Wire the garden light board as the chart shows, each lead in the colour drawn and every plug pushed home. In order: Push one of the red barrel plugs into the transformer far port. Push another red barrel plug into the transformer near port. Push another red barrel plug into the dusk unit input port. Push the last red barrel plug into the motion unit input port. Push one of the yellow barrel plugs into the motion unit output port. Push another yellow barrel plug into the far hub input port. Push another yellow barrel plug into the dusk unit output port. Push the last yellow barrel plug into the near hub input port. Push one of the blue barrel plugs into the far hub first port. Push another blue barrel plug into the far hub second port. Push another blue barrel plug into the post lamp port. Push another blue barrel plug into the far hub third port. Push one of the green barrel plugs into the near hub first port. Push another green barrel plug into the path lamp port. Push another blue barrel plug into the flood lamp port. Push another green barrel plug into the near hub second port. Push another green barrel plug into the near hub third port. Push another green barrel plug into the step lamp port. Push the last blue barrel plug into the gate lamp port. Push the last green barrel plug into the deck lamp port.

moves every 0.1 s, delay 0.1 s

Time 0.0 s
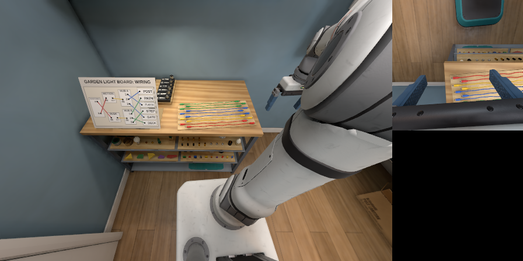C553 R587593348500600500400500494110e537511274

hold
R500498500
R500492500e500492500
R500484500e500483500
R500476500e500477500
R500472500e499477499
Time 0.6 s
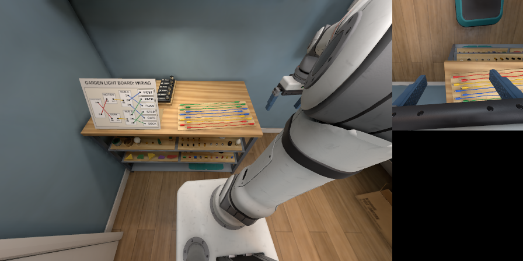C553 R587593348500600500400500494110e537511274

R500472500e499478499
R500476500e500478500
R500479500e500478500
R500479500e500478500
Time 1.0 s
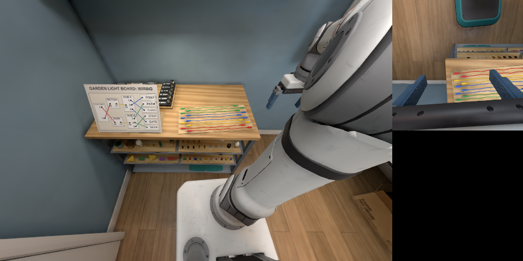C553 R587591348500600500400500494110e536511274

R500479500e500478500
R500478500e500478500
R500479500e500478500
R500484500e501478501
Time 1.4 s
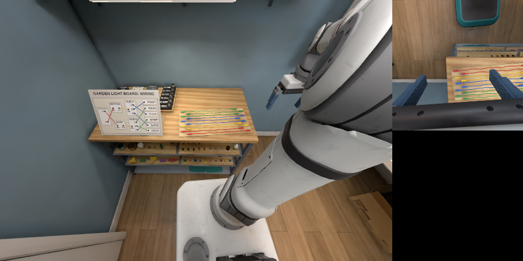C553 R587591348500600500400500494110e536511274

R500492500e501485501
hold
hold
hold
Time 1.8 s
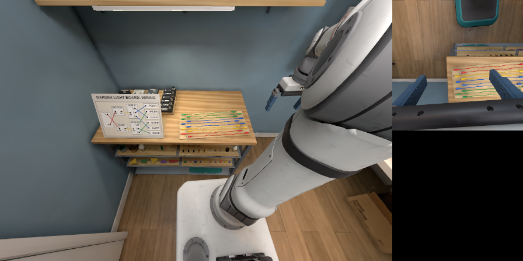C553 R587594348500600500400500494110e537511274

hold
R500499500
B500500501
B500500505
B500500511
B500500521
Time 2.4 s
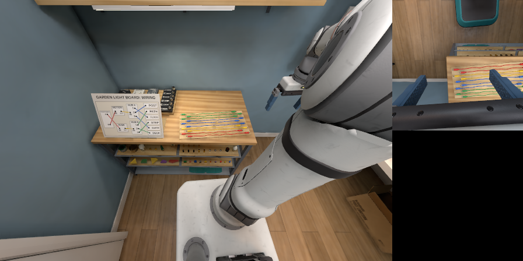C553 R587593348500600500400500494110e537511274

B500500531
B500500540
R499500500 B500500548
B500500558
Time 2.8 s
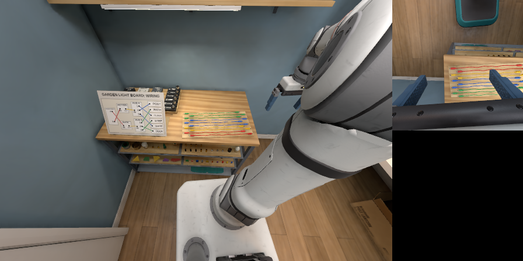C553 R587593348500600500400500494110e537511274

B500500567
R500499500 B500500576
B501501585
B501501593
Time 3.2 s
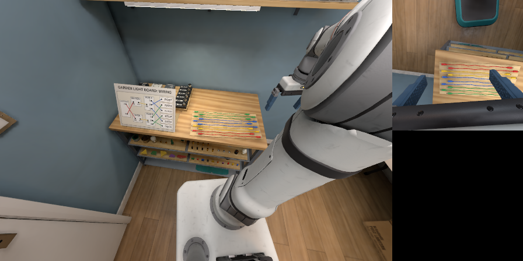C553 R587593348500600500400500494110e537511274

R499500500 B500501599
B500501606
R500500500 B500502612
R499500501500499500500 B501503619
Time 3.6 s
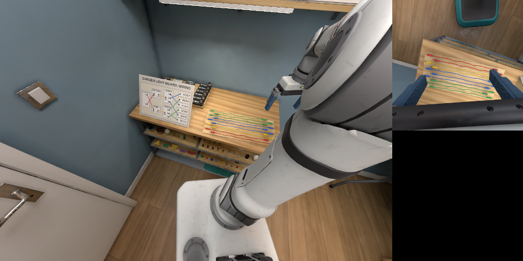C553 R587593348500600500400500494110e536511274

B500501621
B500501624
B501504626
B500503627
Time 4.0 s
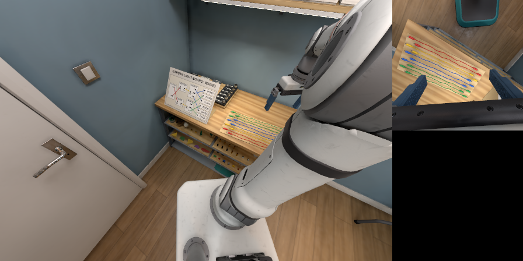C553 R586593348500600500400499493110e535511275

B497500627
B500504623
B501507617
B496501612
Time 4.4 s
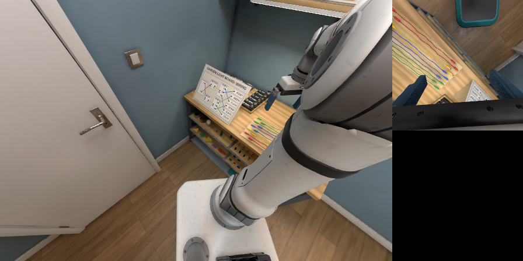C553 R586593348499600500400499493110e535511275

R509499492 B499504613
B501510605
B497504599
B496504601
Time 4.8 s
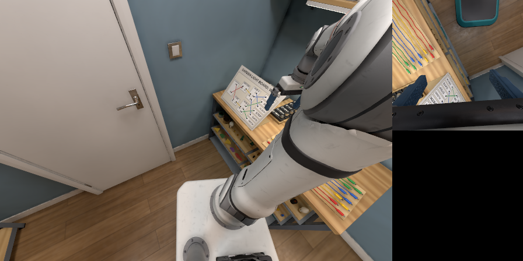C553 R587593348500600499400500493110e539511272

B500510591
B499509586
B496504580
R510499492 B498508578
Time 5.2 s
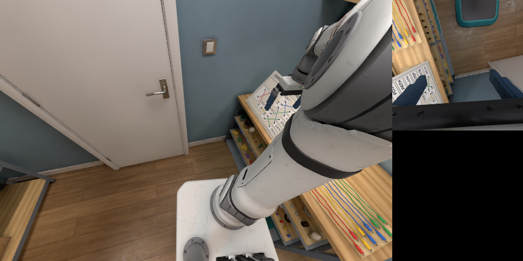C553 R587593347501600499400501493110e540511271

B499510572
B497507568
B497508566
B500512556
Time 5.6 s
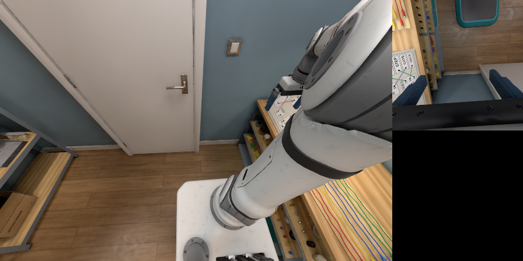C553 R587593348500600499400500493110e537511273

B499510548
R503500499500501500500 B498509543
B499511535
R497500502 B499511529
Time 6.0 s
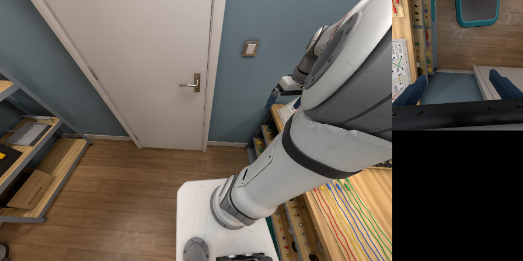C553 R586593348500600500400500494110e535511275

R500500501 B499510522
B503511516
R501500499 B512511511
B524511504
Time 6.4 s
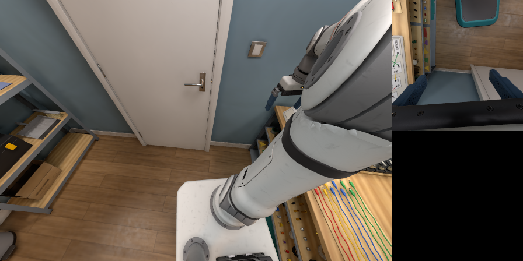C553 R587593348500600500400500494110e536511275

B536509494
B544507486
B547506484
B546506483
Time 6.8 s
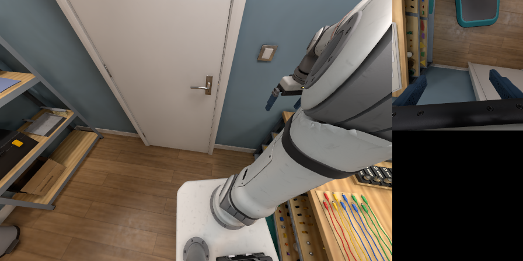C553 R587593348500600500400500494110e537511274

B541505483
B533505482
B522505482
hold
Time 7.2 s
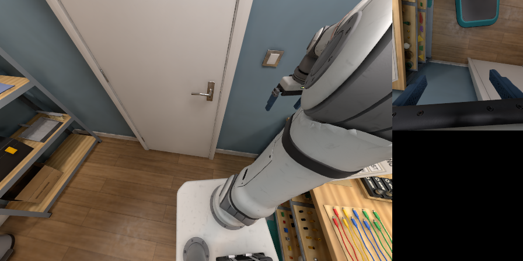C553 R587593347500600499400500494110e537511273

R500499498 B505505479
B505504478
B507504473
B508504465
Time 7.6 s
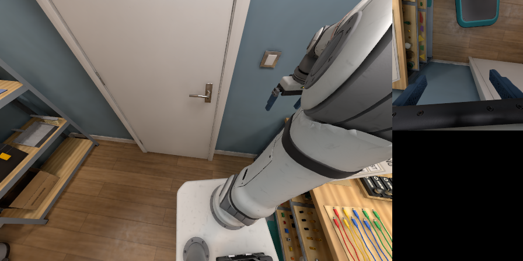C553 R587593348500600500400500494110e537511274

B511504455
R501500499 B513503445
B515503435
B517502424
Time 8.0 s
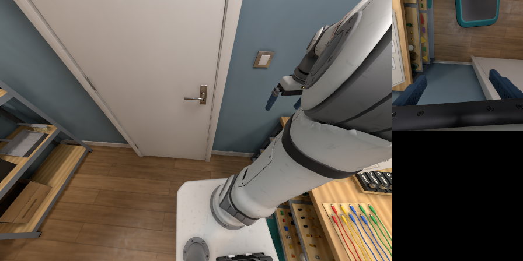C553 R587593348500600500400500494110e537511274

B520501415
R501500501 B521501404
R501500500 B522501396
R500499499500501500500 B523499387
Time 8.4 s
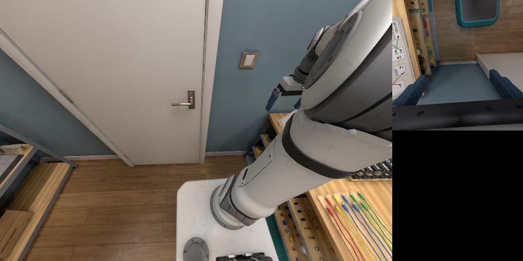C553 R587593347500600499400500494110e536511274

R501500500 B526497382
B526497378
B527497372
B530494371
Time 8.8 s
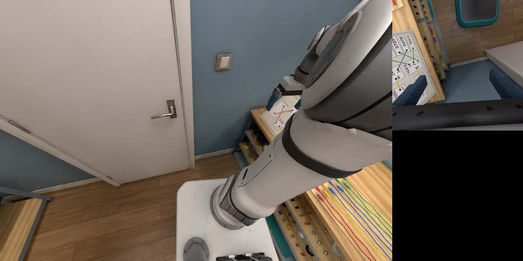C553 R588593347500600499400500495110e537511274

R502501501 B532492372
B529496375
B528494374
B532488384
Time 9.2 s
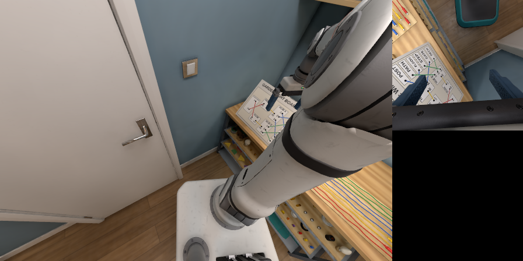C553 R588594347500600499400500495110e537511273

B530490390
B527494392
B531488401
R505503506 B532485414
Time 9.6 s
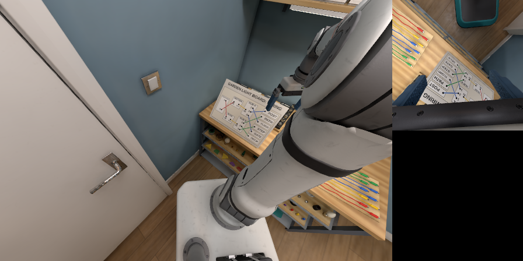C553 R588592348500600500400500495110e539511276

B528493425
B528492422
R498498498 B528487428
B524489427
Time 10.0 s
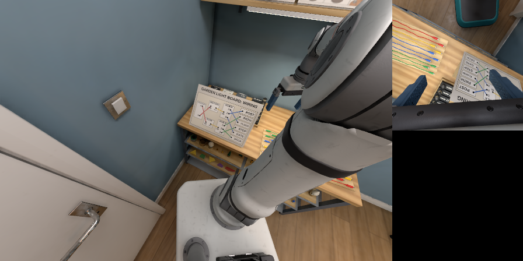C553 R588591348501600500400501495110e539511276

B521491427
B521486436
R505503505 B518485438
B514488442
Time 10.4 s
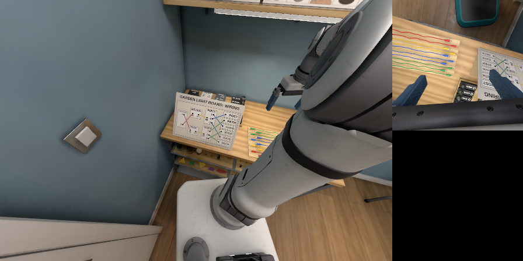C553 R587594347500600499400500495110e536511274

B514485448
B513483459
B510485464
R497498497501499500500 B508485469
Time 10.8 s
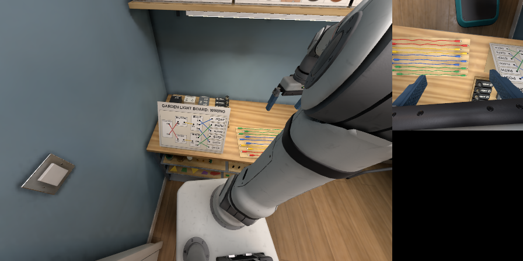C553 R587594347500600499400500495110e536511273

B506483477
B502483481
B500483484
R498498498
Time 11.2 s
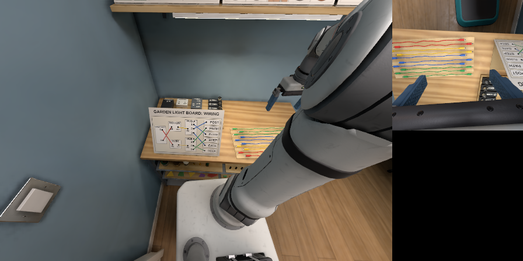C553 R587593347500600500400500494110e537511274

R500500501
hold
hold
hold
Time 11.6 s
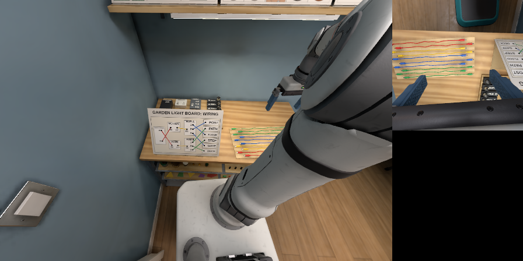C553 R587593348500600500400500494110e537511274

hold
hold
B500500499
B504500490
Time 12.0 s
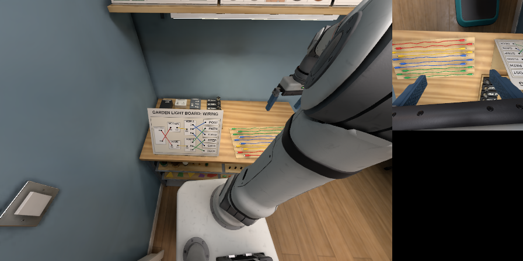C553 R587593348500600500400500494110e537511274

B510500475
B514500460
R501500500 B515500457
B510500464
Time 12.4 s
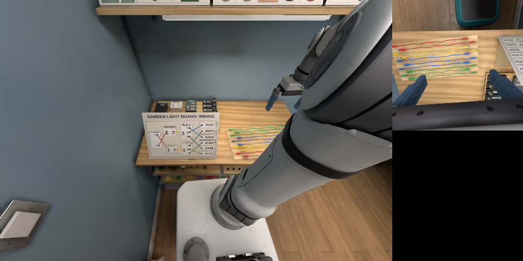C553 R587593348500600500400500494110e536511273

hold
R500500499
hold
hold
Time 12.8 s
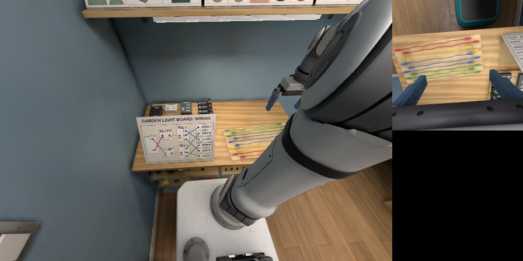C553 R588593348500600500400500494110e537511274

R499500501
hold
hold
hold
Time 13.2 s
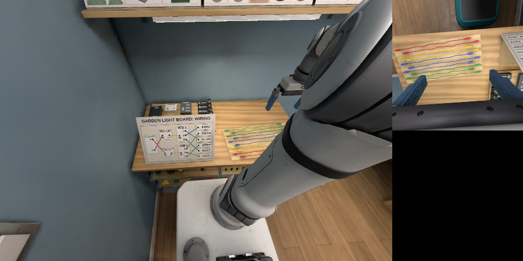C553 R587593348500600500400500494110e537511274

hold
R498512499496505503460 B500500500
R496527498493512506460
R494542498488518509460
R492550498486522511500
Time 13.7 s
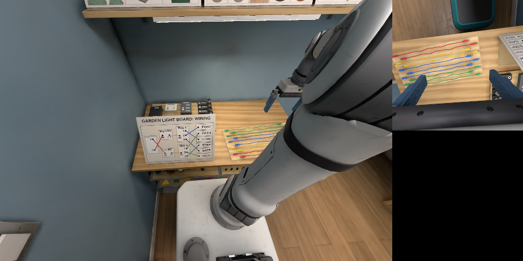C553 R587598347496600496400496501110e539511277

R491555497484524512460
R491556497484525513460
R491556497484525513460
R490556497484525513460
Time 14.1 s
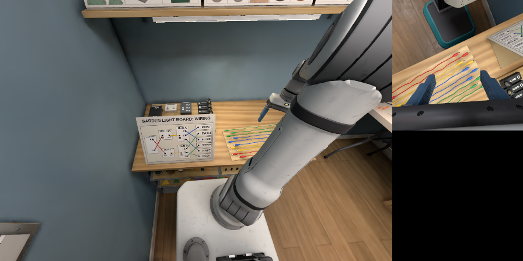C553 R583619346475595479408484535073e551515294

R490555498484525513460
R490555499484525512464
R491555500485525512500
R490555500485525512500
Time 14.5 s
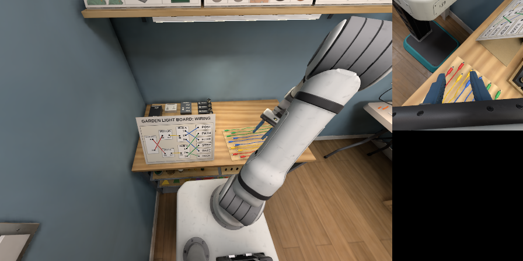C553 R579641345450582472430481569037e567526312

R491554501485525513500
R491553501484524513500
R492548501486522511500
R493541501488519509500
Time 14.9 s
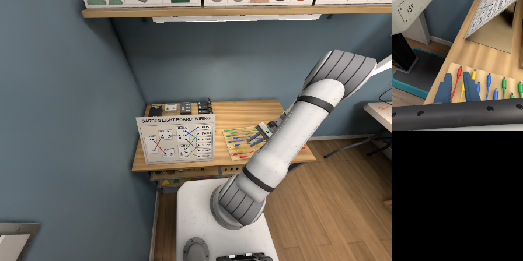C553 R575666346425563478465490593019e589550327

R495531501491515507500
R496524501493512505500
R498513501496507503500
R499505500
